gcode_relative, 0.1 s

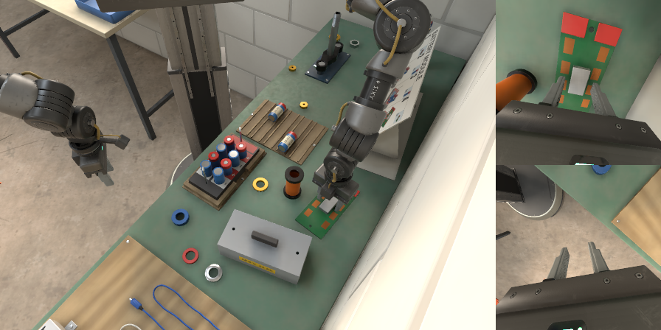R 408 -222 960, 0 0 -100, 98 17 0, 37. L 477 374 833, 0 0 -100, 73 69 0, 50. Base. Camera 943 138 1708, -58 1 -82, 8 100 -4

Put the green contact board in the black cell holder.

T2 G91 G1 X-0.3 Y0.1 Z-4.5
